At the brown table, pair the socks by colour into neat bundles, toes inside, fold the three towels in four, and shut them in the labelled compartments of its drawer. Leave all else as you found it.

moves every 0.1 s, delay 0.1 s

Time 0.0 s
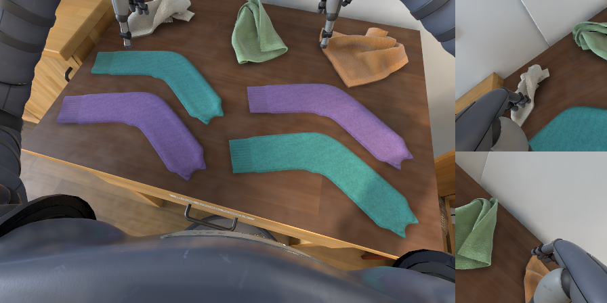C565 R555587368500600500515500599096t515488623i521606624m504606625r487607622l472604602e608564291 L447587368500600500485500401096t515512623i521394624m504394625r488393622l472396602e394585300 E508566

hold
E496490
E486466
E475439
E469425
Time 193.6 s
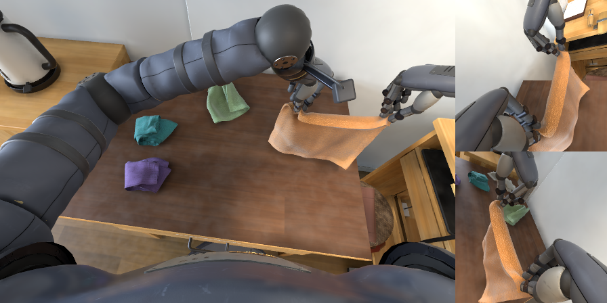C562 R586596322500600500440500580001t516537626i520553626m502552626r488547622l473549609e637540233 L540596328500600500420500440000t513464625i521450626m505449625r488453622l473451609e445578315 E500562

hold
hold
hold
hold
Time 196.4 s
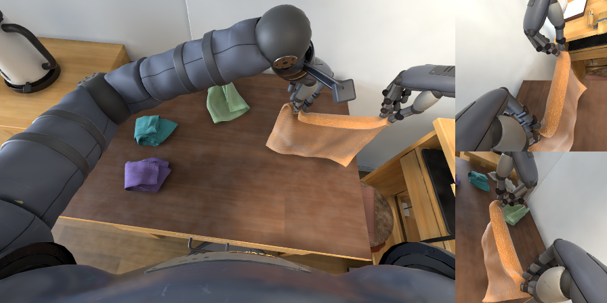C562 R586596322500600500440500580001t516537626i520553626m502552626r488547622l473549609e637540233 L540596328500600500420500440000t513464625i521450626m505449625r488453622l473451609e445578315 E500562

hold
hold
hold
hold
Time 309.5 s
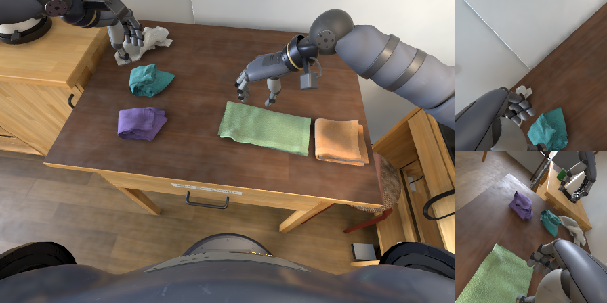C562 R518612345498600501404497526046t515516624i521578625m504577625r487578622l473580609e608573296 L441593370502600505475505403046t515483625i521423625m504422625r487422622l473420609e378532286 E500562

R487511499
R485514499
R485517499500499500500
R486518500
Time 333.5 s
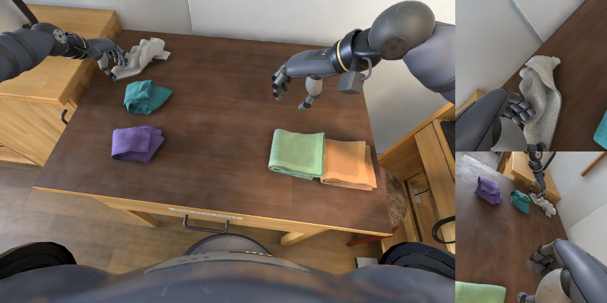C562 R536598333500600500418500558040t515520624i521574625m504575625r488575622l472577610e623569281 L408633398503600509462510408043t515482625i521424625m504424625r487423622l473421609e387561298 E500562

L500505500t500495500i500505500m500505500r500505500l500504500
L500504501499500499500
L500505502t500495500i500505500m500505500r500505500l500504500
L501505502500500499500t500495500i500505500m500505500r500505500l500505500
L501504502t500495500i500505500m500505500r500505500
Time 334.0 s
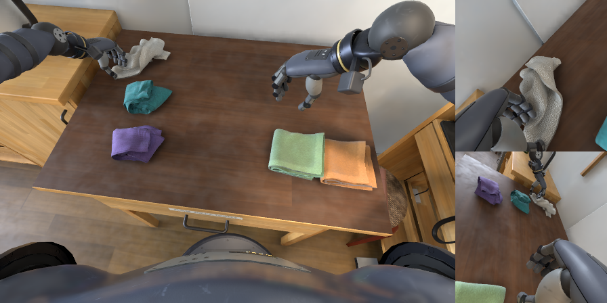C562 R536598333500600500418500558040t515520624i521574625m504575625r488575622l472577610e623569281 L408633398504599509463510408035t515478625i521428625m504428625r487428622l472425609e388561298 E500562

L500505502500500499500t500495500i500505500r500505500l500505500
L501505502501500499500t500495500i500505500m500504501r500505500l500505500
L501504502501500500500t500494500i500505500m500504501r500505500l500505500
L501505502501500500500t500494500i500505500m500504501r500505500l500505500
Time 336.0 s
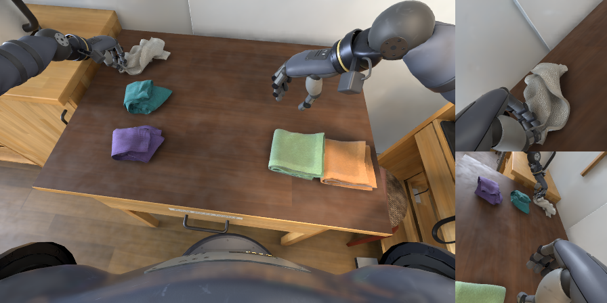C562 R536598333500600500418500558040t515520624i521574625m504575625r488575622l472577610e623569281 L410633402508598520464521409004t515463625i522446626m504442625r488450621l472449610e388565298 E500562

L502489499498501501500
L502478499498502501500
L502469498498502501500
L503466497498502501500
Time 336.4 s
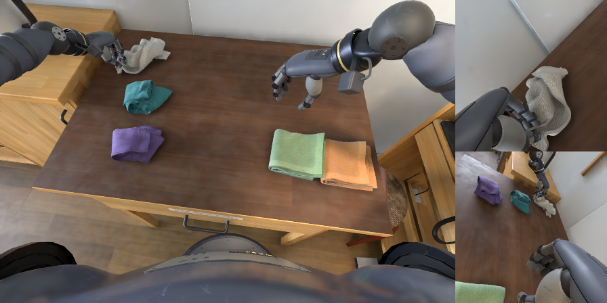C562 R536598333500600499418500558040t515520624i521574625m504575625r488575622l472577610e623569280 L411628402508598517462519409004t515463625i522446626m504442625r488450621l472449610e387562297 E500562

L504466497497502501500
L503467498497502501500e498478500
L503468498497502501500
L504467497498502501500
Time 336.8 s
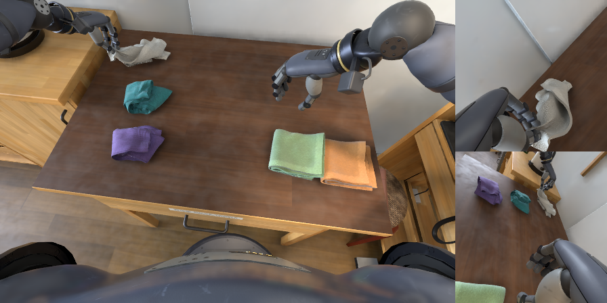C562 R536598333500600500418500558040t515520624i521574625m504575625r488575622l472577610e623569281 L412613401506599514459515410004t515463625i522447626m504442625r488450621l472449610e385553297 E500562

L504467496498503501500
L504467497497503501500
L505467497497502501500
L505467497498502501500
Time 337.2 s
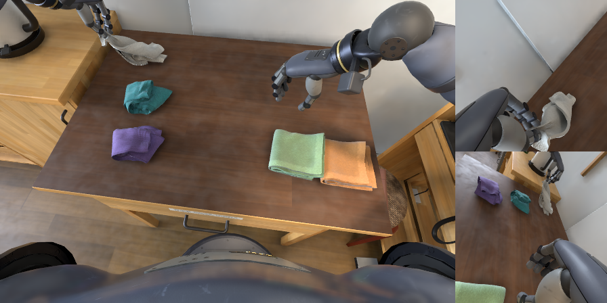C562 R536599333500600500418500558040t515520624i521574625m504575625r488575622l472577610e623569281 L413598399505599510456511411004t515463625i522447626m504443624r488450621l472449610e385546296 E500562

L505468496498503501500e503482501
L506468495498503501500
L506468495498502501500
L507468495498502501500
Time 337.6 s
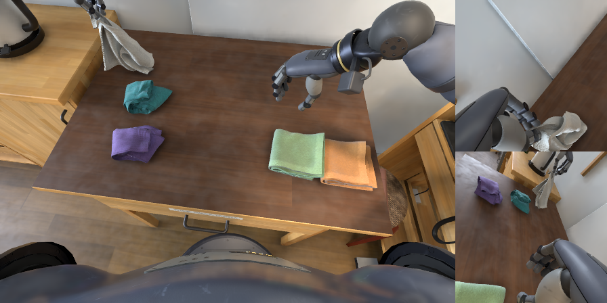C562 R536598333500600499418500558040t515520624i521574625m504575625r488575622l472577610e623569281 L416584397504600506452508412004t515463625i522447626m504443624r488450621l472449610e386538296 E500562

L508468494498503501500
L510469493498503501500
L511470492498503501500
L512470492498503501500e506483500
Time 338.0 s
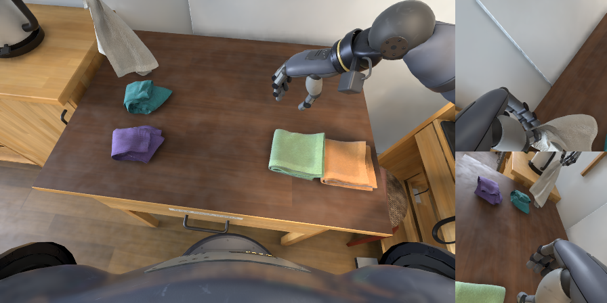C562 R536598333500600499418500558040t515520624i521574625m504575625r488575622l472577610e623569281 L419570394503600503449504414004t515463625i522447626m504443624r488450621l472449610e387533296 E500562

L514471492499502501500
L516473490499502501500
L516474489498503501500
L517475489498503501500
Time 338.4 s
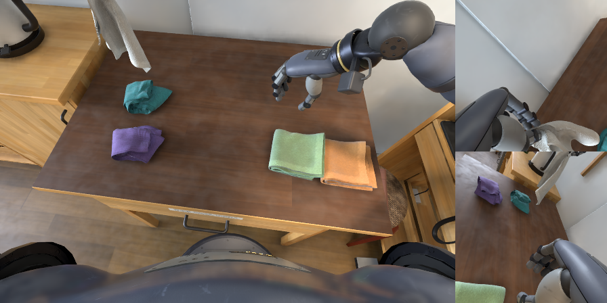C562 R536598333500600499418500558040t515520624i521574625m504575625r488575622l472577610e623569281 L425557390501600502446502416004t515463625i522447626m504443624r488450621l472449610e389526296 E500562

L519476489
L522479487499503500500
L523482485499503500500e503488497
L525488484500503500500e501489495
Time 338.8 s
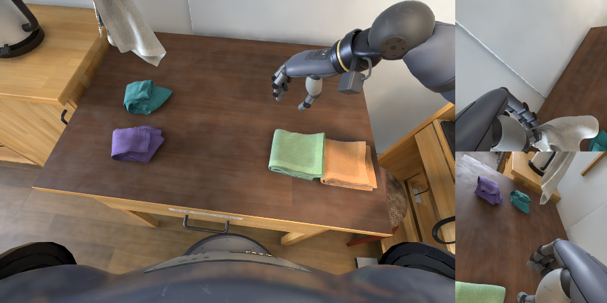C562 R536598333500600499418500558040t515520624i521574625m504575625r488575622l472577610e623569281 L434547385500600500442500418004t515463625i522447626m504443624r488450621l472449610e391521296 E500562

L527494483500503500500
L527497482499503500500
L527498482500503500500
L528498483500503500500
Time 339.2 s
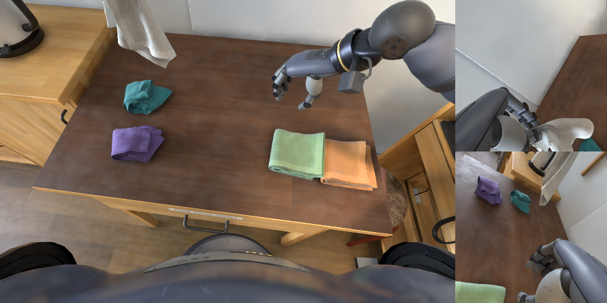C562 R536598333500600499418500558040t515520624i521574625m504575625r488575622l472577610e623569281 L445543377500600499439499421004t516463625i522447626m504443624r488450621l472449610e391517294 E500562

L528498482500503500500
L528499482500503500500e503493499
L527499483499503500500e504492499
L528499483499503500500e505493500
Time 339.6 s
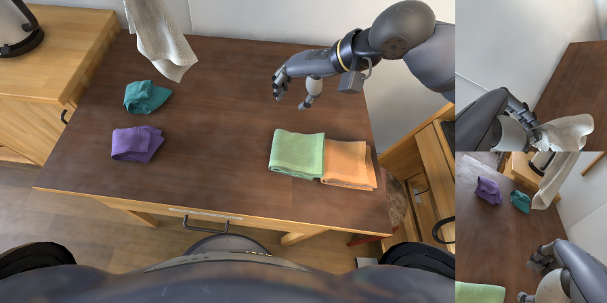C562 R536598333500600499418500558040t515520624i521574625m504575625r488575622l472577610e623569281 L458542370500600500436499423004t516464625i522447626m504443624r488450621l472449610e392515293 E500562

L528500482500503499500e505494501
L528501483500503499500
L528502483500503500500
L528505483500503500500
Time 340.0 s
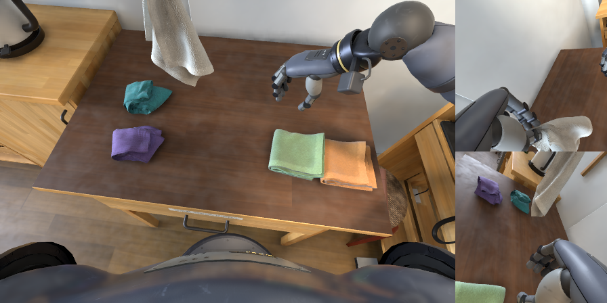C562 R536599333500600500418500558040t515520624i521574625m504575625r488575622l472577610e623569281 L472543361500600499432500427004t516463625i522447626m504443624r488450621l472449610e396512294 E500562

L527507484500502500500
L524509486500502500500
L520508489500502500500e507495502
L515506492
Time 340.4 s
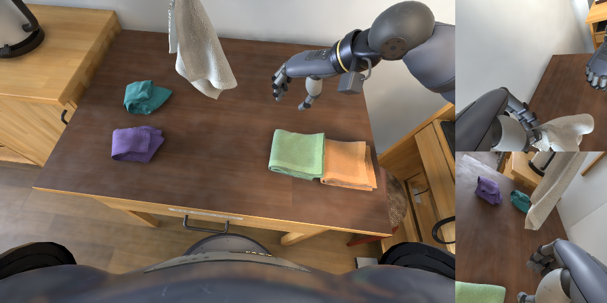C562 R536599333500600499418500558040t515520624i521574625m504575625r488575622l472577610e623569281 L482546355500600499430499429004t516463625i522447626m504443624r488450621l472449610e398511296 E500562

L510504493500501500500
L505503496
L501501499
hold
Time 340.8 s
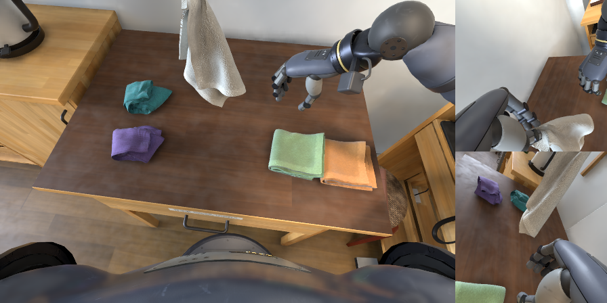C562 R536599333500600500418500558040t515520624i521574625m504575625r488575622l472577610e623569281 L487548352500600500429500430004t516463625i522447626m504443624r488450621l472449610e400510296 E500562

hold
hold
hold
hold
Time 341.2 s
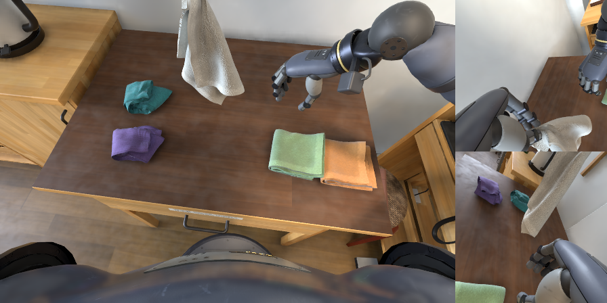C562 R536599333500600500418500558040t515520624i521574625m504575625r488575622l472577610e623569281 L487548352500600499429500430004t516463625i522447626m504443624r488450621l472449610e400510296 E500562

hold
hold
hold
hold
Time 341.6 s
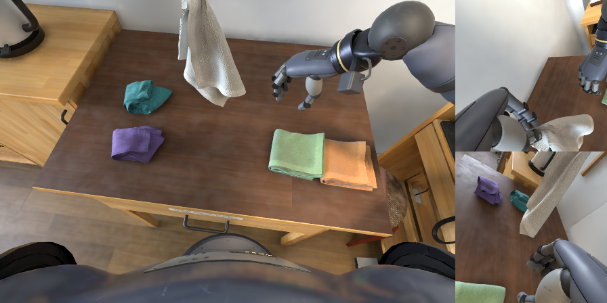C562 R536599333500600500418500558040t515520624i521574625m504575625r488575622l472577610e623569281 L487548352500600499429500430004t516463625i522447626m504443624r488450621l472449610e400510296 E500562

hold
hold
hold
hold
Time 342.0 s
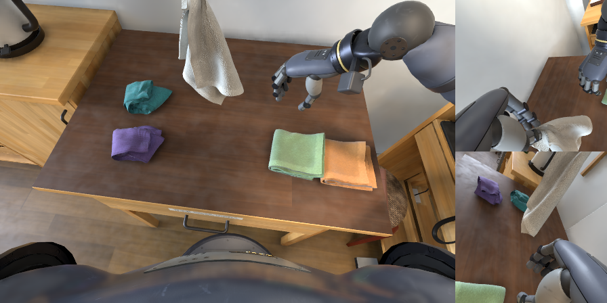C562 R536599333500600500418500558040t515520624i521574625m504575625r488575622l472577610e623569281 L487548352500600499429500430004t516463625i522447626m504443624r488450621l472449610e400510296 E500562

hold
hold
hold
hold
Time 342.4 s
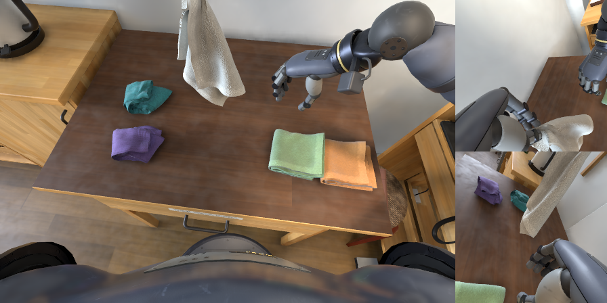C562 R536599333500600500418500558040t515520624i521574625m504575625r488575622l472577610e623569281 L487548352500600499429500430004t516463625i522447626m504443624r488450621l472449610e400510296 E500562

hold
hold
hold
hold
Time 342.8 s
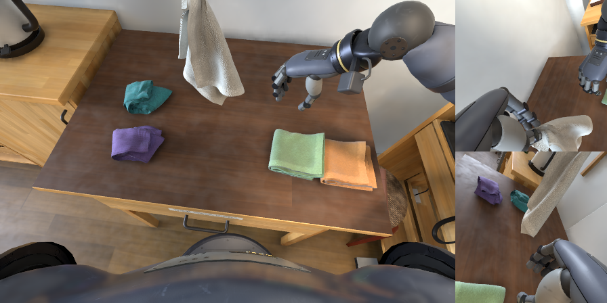C562 R536599333500600500418500558040t515520624i521574625m504575625r488575622l472577610e623569281 L487548352500600499429500430004t516463625i522447626m504443624r488450621l472449610e400510296 E500562

hold
hold
hold
hold
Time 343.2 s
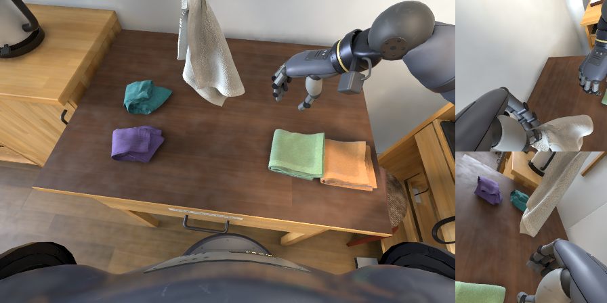C562 R536599333500600500418500558040t515520624i521574625m504575625r488575622l472577610e623569281 L487548352500600499429500430004t516463625i522447626m504443624r488450621l472449610e400510296 E500562

hold
hold
hold
hold
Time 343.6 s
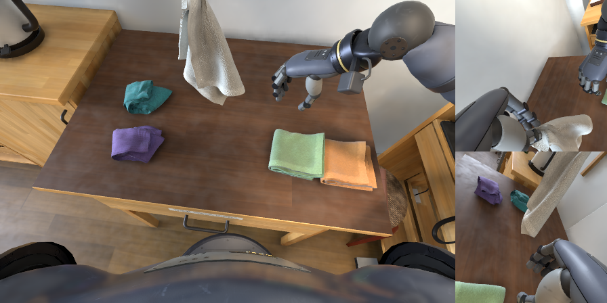C562 R536599333500600500418500558040t515520624i521574625m504575625r488575622l472577610e623569281 L487548352500600499429500430004t516463625i522447626m504443624r488450621l472449610e400510296 E500562

hold
hold
hold
hold
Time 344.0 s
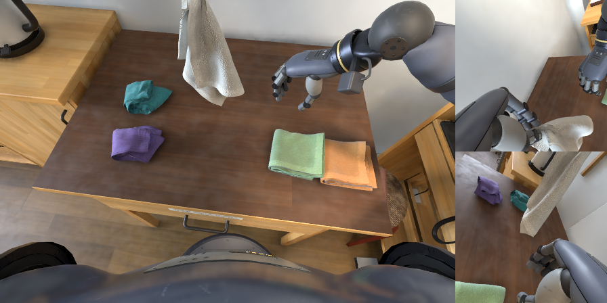C562 R536599333500600500418500558040t515520624i521574625m504575625r488575622l472577610e623569281 L487548352500600499429500430004t516463625i522447626m504443624r488450621l472449610e400510296 E500562

hold
hold
hold
hold
hold
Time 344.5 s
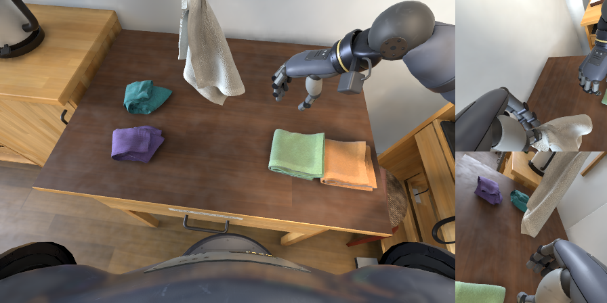C562 R536599333500600500418500558040t515520624i521574625m504575625r488575622l472577610e623569281 L487548352500600499429500430004t516463625i522447626m504443624r488450621l472449610e400510296 E500562

L500499500500497500500
L500499500500493500500
L501500500500488500500
L501499500500485500500
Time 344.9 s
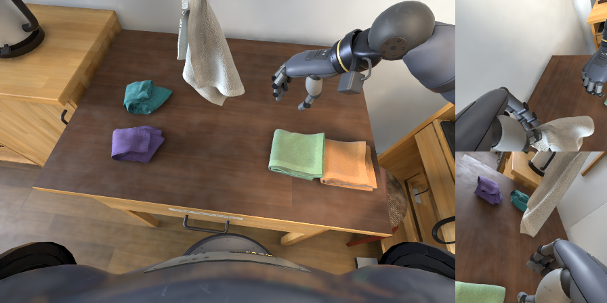C562 R536599333500600499418500558040t515520624i521574625m504575625r488575622l472577610e623569281 L487548352500600499434499425003t516463625i522447626m504443624r488450621l472449610e400509296 E500562

L501498500500484500500
L501499499501483500500
L500499499501483501500e510484494
L500499500500483501500
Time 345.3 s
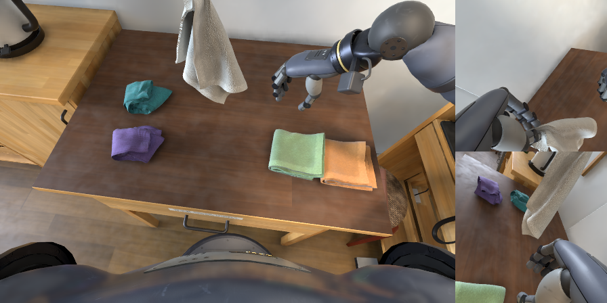C562 R536599333500600499418500558040t515520624i521574625m504575625r488575622l472577610e623569281 L487547352500600500459500409003t515463625i522447626m504443624r488450621l472449610e404502293 E500562

L501499500500483500500
L501500500500484500500
L501500500500484500500
L501499500500484500500e516487497
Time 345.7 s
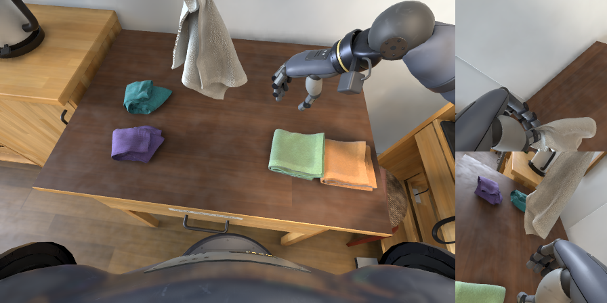C562 R536599333500600499418500558040t515520624i521574625m504575625r488575622l472577610e623569281 L487547352500600500480500402003t514463625i522447626m505443624r488450621l472449610e408498293 E500562

L501499499500483500500
L501499499500483501500
L501499500500484501500
L501500500500484500500
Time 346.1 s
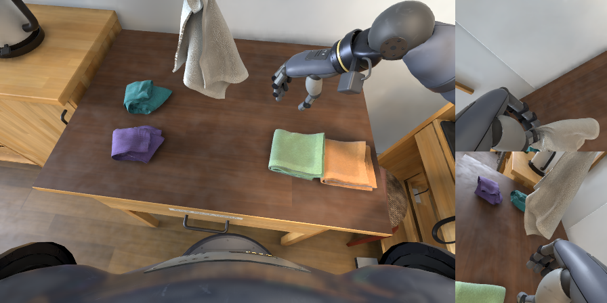C562 R536598333500600500418500558040t515520624i521574625m504575625r488575622l472577610e623569281 L488547352500600500506500400003t513463625i522447626m505443624r488450621l472449610e415493292 E500562

L501500500500483500500
L501500500500483500500
L502500499500484500500e519492498
L502500499500484500500
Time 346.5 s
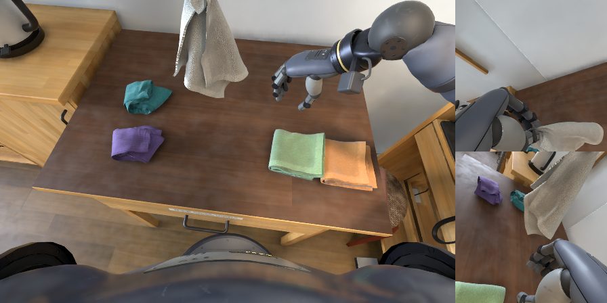C562 R536598333500600500418500558040t515520624i521574625m504575625r488575622l472577610e623569281 L488547352500600500531500405003t512463624i522448626m505442625r488450621l472449610e423490292 E500562

L501499500500484500500
L501500500500483500500
L501500500500483500500
L502500500500484501500
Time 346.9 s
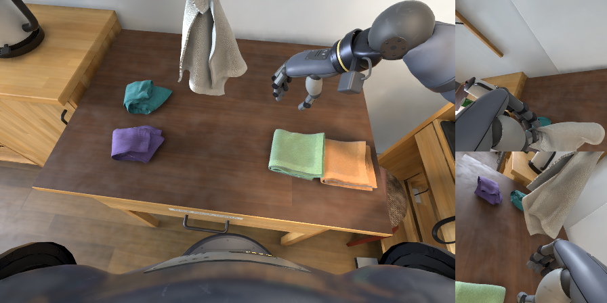C562 R536598333500600500418500558040t515520624i521574625m504575625r488575622l472577610e623569281 L489547352500600500555500416002t511462624i522448625m505442625r488450621l472449610e431488292 E500562

L502500500499484500500
L501500500500484500500e519499501
L501500500500484500500
L502499499500483500500
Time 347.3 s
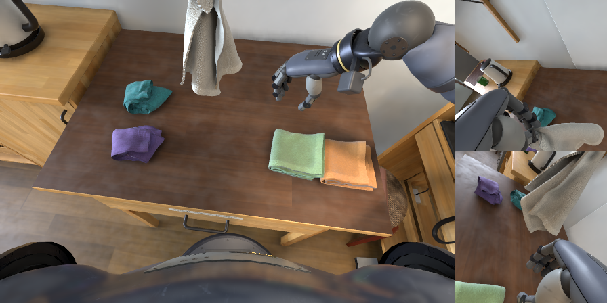C562 R536598333500600499418500558040t515520624i521574625m504575625r488575622l472577610e623569281 L490547352500600500574500432002t510462624i522449625m505442625r488450621l472449610e439487293 E500562

L501500500500483500500
L501500500500484500500
L501500500500486500500
L501500500500487500500i498518492
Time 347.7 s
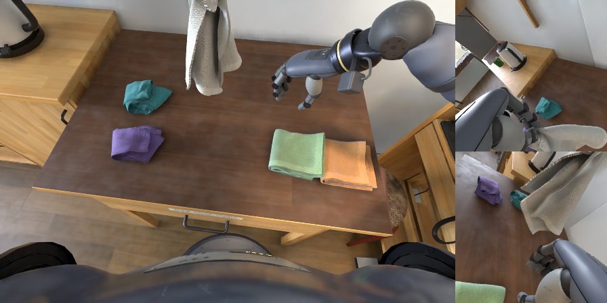C562 R536598333500600500418500558040t515520624i521574625m504575625r488575622l472577610e623569281 L490547352500600500588500453002t509462624i522449625m505441625r488450621l472449610e446489294 E500562

L501500500500490500500
L501500500500494500500
L500500500500497500500
Li500518491r500501500
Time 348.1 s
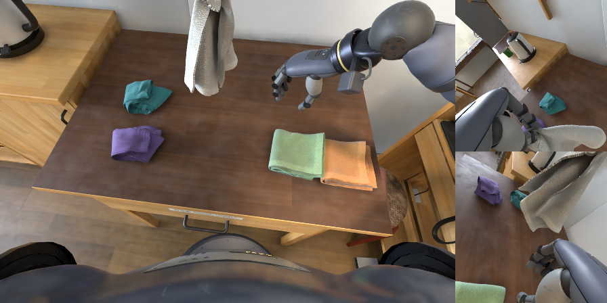C562 R536598333500600500418500558040t515520624i521574625m504575625r488575622l472577610e623569281 L491547352500600500594500465001t508462624i519449625m505441625r488450621l472449610e450490295 E500562

hold
hold
hold
hold
